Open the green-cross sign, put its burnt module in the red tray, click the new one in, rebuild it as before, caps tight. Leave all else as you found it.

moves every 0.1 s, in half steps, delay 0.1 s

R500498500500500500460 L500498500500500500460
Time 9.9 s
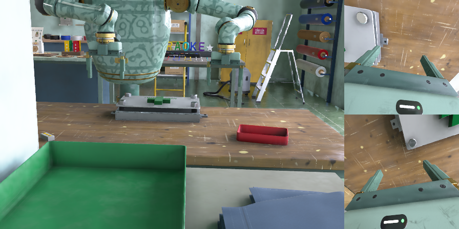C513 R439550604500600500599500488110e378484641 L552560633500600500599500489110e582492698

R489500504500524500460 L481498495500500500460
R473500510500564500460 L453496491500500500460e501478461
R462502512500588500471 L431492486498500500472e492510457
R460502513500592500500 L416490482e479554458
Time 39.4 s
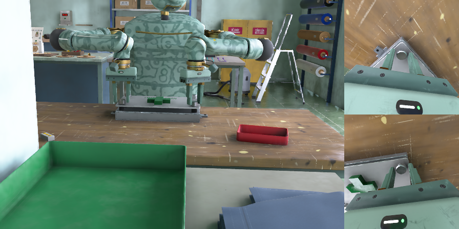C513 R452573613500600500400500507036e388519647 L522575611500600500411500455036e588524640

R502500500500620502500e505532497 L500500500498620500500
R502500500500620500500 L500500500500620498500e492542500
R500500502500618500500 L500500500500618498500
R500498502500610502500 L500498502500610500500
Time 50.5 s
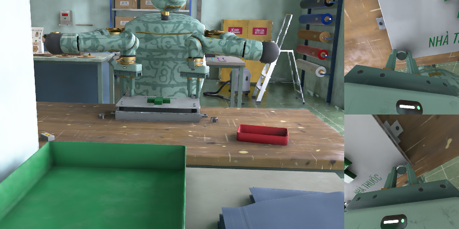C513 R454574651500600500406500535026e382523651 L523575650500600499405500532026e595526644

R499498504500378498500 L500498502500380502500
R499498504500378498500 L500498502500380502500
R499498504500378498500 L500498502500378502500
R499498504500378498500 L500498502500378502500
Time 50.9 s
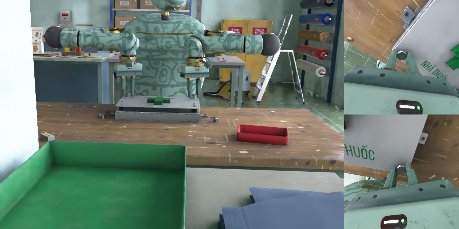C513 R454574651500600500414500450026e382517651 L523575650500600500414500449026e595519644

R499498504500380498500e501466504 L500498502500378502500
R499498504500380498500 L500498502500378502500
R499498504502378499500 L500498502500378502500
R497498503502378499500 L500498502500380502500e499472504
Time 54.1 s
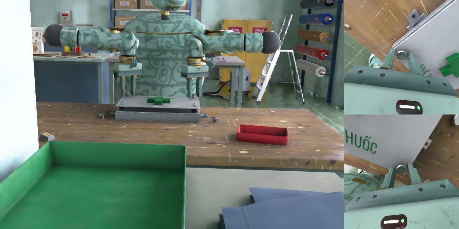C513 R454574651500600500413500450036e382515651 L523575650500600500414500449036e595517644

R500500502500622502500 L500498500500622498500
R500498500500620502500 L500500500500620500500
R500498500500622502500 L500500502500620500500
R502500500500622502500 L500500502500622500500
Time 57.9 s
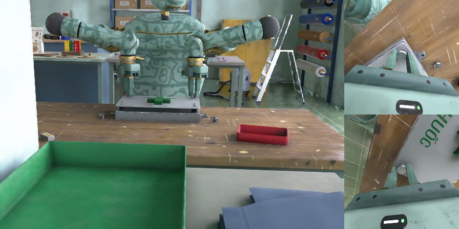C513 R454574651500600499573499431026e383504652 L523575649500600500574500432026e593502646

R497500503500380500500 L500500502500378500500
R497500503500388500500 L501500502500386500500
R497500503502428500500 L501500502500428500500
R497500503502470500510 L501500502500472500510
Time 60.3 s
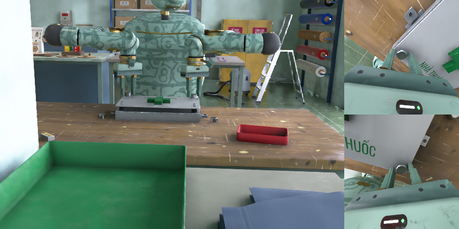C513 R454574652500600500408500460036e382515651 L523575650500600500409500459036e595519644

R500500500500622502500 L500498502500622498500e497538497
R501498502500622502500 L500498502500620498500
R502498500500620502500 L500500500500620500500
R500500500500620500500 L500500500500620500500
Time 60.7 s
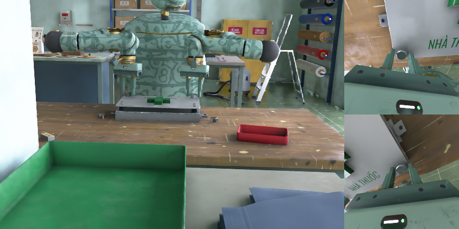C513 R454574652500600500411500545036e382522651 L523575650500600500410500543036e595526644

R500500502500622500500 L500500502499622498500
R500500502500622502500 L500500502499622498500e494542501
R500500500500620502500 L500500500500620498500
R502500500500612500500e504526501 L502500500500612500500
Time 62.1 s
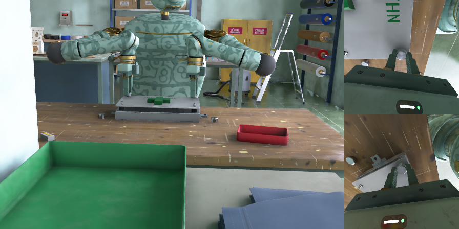C513 R454574651500600500519500598026e383532651 L523575650500600500517500598026e593538645

R500498502500378500500 L500500502500378502500
R500500502500376498500 L500500502500378502500
R500500502500378498500 L500500502500378502500
R500500502500378498500 L500500502500380500500
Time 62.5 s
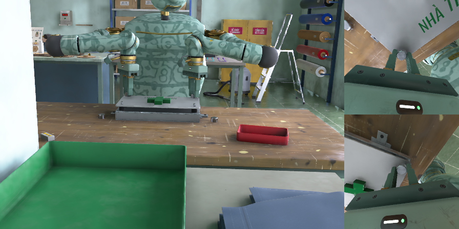C513 R454574651500600500437500578026e382525651 L523575650500600499436500577026e594530644

R500500502500378500500 L500500502502378500500e502468499
R499500504500378498500 L500500502501378502500
R499500504500378498500 L500500502500378502500
R499500504500378498500 L500500502500380502500
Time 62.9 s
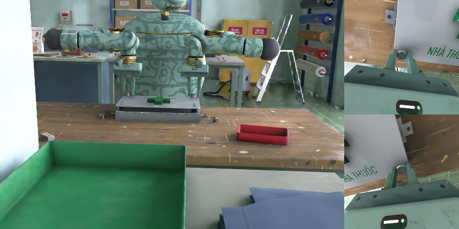C513 R454574651500600500400500502026e382518651 L523575650500600500400500500026e595522644

R499500504500380498500 L500500502500380502500
R499500504500380498500 L500500502500378502500
R499500504500378498500 L500500502500378500500
R499498504502378499500 L500500502500378500500
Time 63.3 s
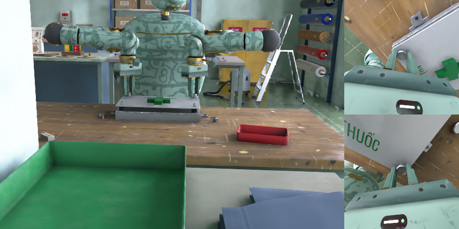C513 R454574651500600499434499425026e382513651 L523575650500600500435500424026e595514644

R499498504502378500500e503468503 L500500502500380502500e499472504
R499498504502380500500 L501500502500380502500
R499500504502378499500 L501500502500380502500
R497498503502378499500 L501500502500378500500
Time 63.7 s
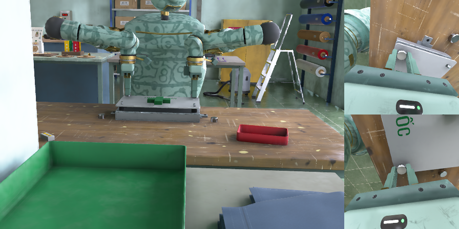C513 R454574651500600499515499401026e383507652 L523575649500600500517500401026e594507645

R497498503502378500500 L501500502500378500500
R497498503500380500500 L501500504500380500500
R497498503500380500500 L501500504500380500500
R497498503500378500500 L501500504500380500500
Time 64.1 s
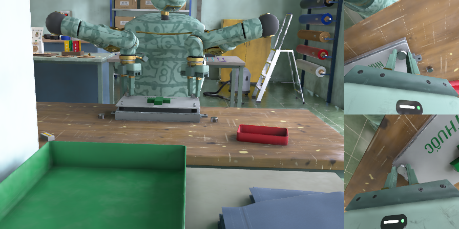C513 R454573651500600500585499448026e383503653 L523574649500600499586500450026e592499646

R497498503500386500500 L501500504500386500500e493474504
R497498503500426500500 L501500504500426500500
R497500503500472500510 L501500504500470500510
hold
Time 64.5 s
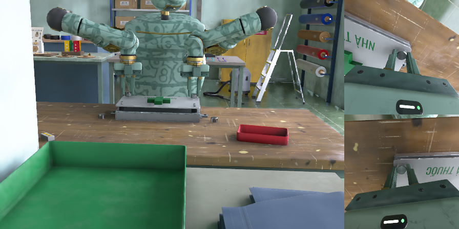C513 R454573651500600499598500519026e385499653 L523574649500600500598500521026e590494647

R500498500
hold
R502500500500508500500 L500500500500510500500
R500500502500548500500 L500500500500548500500
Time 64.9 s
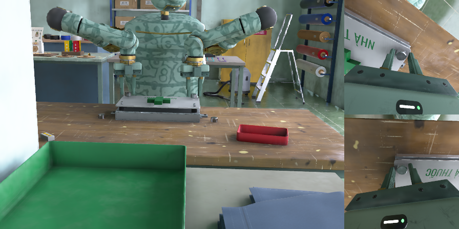C513 R454573651500600499598500521036e384499653 L523575650500600500597500524036e590494647

R500500502500590500500 L500498500500592500500
R500500500500612500500e496512499 L500498500500614500500
R500498500500618502500 L500500500500618500500
R500498502500620502500 L500500502500618498500
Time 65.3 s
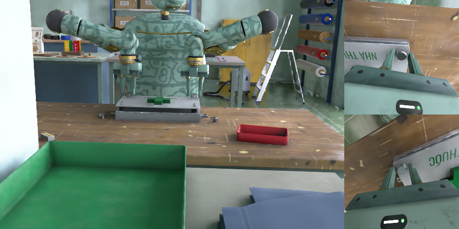C513 R454574652500600500595500469036e384501653 L523574650500600500595500470036e592498646

R501498502500620500500 L500500502500620498500
R500500500500618500500 L500500502500618500500
R500500500500618500500 L500500500500618500500
R502500500500618502500 L500500500500618498500
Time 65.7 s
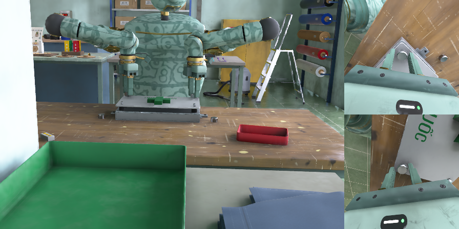C513 R454573652500600500538500408036e383505652 L523575650500600500540500408036e594505645

R500500502500620502500 L500498500500620498500
R500500500500620502500 L500498500500620500500
R500500502500620500500 L500500500500620500500
R502500500500618500500 L500500502500618500500e499540498
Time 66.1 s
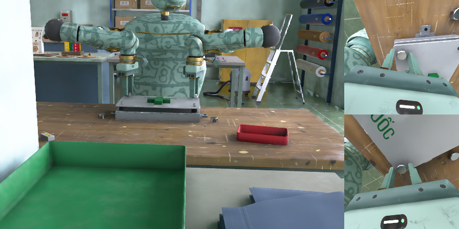C513 R454573652500600500455500411036e382511652 L523574650500600500456500410036e595512645

R500500502500618502500 L498500501500618500500
R500500500500618502500 L500500500498618500500
R500500502500618502500 L502500500498618500500
R500498502500618502500 L500498500500618498500
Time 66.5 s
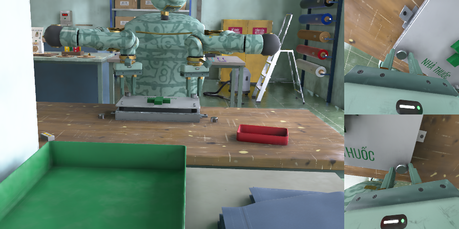C513 R454573652500600500403500475036e382516651 L523575650500600500404500474036e595520644

R502498500500618502500 L500500500500618498500
R502500500500620502500 L500500502500620500500e496544501
R500500500500620500500 L500500502500620500500
R500500502500618500500 L500500502500618500500
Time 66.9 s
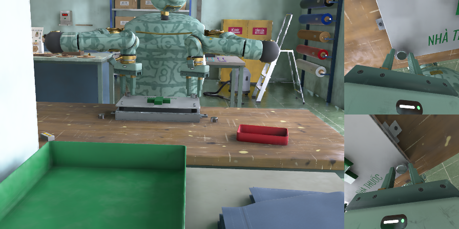C513 R454573651500600500418500557036e382523651 L523575650500600500417500556036e595527644

R500500502500610502500 L500500500498610500500
R500500502500572502500 L500500500498572500500
R500498500500528500464 L500498500500528500464
R500498500500504500500
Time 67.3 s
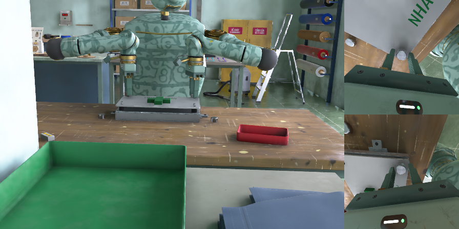C513 R454573652500600500477500597036e382528651 L523575650500600500475500597036e594534645

hold
R500500502
hold
hold
R500500502500452500500e498480500 L500500502500452500500
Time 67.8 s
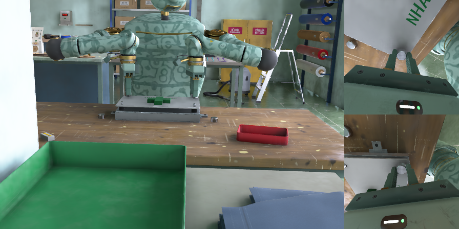C513 R454573651500600500479500598026e382528651 L523575650500600500477500597026e594534645

R500500502500404500500 L500500502500406500500
R500500502500382500500 L501500502500382500500e505466497
R500500502500382500500 L501500502500382500500
R500500502500382500500 L500500502500382500500
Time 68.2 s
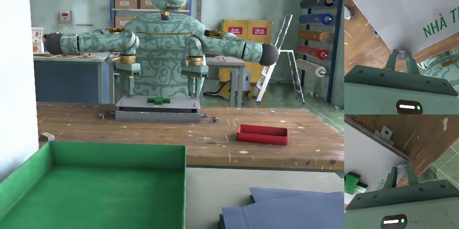C513 R454573651500600500424500565026e382523651 L523574650500600500423500564026e594529644

R500500502500382498500 L500500502500382502500
R500500502500382498500 L500500502500380502500
R500500502500380498500 L500500502500380502500
R500500502500380498500 L500500502501380502500e499470504
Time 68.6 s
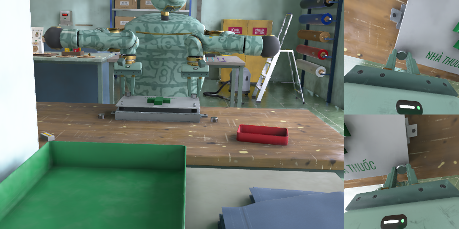C513 R454573651500600500401500486026e382517651 L523574649500600499401500484026e595521644

R500500502500380498500 L500500502500382502500
R500500502500380498500 L500500502500382502500
R500500502500380498500 L500500502500380502500
R499500504502382499500 L499500504500380502500
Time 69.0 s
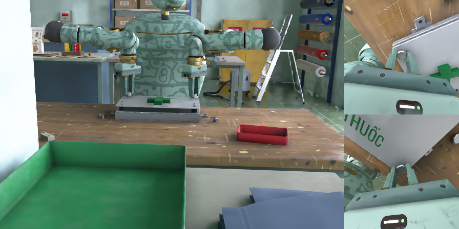C513 R454573651500600499446499416026e382512652 L523574649500600500448500415026e595514644

R499500504502382499500 L500500502500382502500
R499500504502380499500 L500500502500382500500
R499500504502380500500 L500500502500380500500e493470503
R499498504502382500500 L500498502500380502500
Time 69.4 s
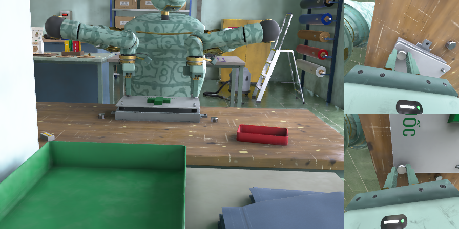C513 R454573651500600499528499404026e383507652 L523574650500600500530500405026e594506645

R500498502502380499500 L500498502500380502500
R500496502500382498500 L500496502500382500500
R500496502500380498500 L500496502500382500500
R499496504500382500500e505472503 L500496502500382500500
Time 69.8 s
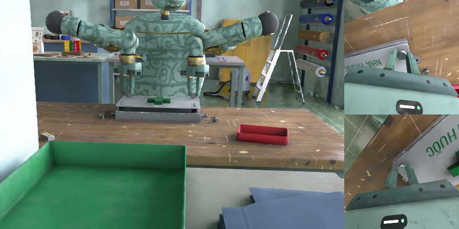C513 R454573651500600500591499459026e383502653 L523574650500600500592500461026e592499646

R499496504500390500500 L501496502500390500500
R500498502500428500500 L501498502500428500500
hold
R500498502 L500498502
